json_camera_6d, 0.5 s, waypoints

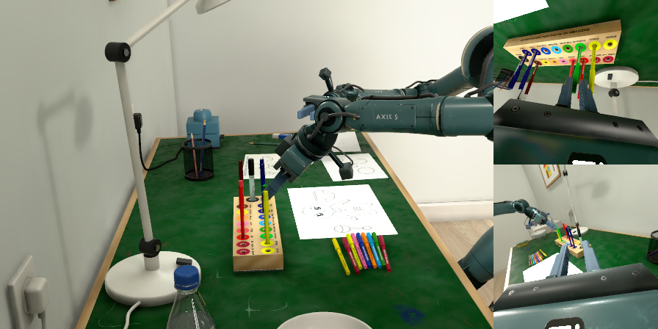R 156 -127 1612, -57 29 -77, -82 -15 55, 26. L 48 52 1235, -54 67 51, -41 31 -85, 14. Base. Camera 594, -4 -94 -33
{"right": {"position": [0.156, -0.127, 1.612], "rotation": [-0.049, -0.945, -0.325, -0.821, -0.147, 0.552], "gripper": 0.026}, "left": {"position": [0.048, 0.052, 1.235], "rotation": [0.729, 0.676, -0.106, -0.415, 0.313, -0.854], "gripper": 0.014}, "base": [0.000, 0.000, 0.000]}

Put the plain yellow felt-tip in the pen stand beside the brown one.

{"right": {"position": [0.157, -0.127, 1.612], "rotation": [-0.055, -0.945, -0.323, -0.821, -0.141, 0.553], "gripper": 0.026}, "left": {"position": [0.072, 0.030, 1.233], "rotation": [0.745, 0.622, -0.242, -0.479, 0.246, -0.842], "gripper": 0.014}, "base": [0.000, 0.000, 0.000]}
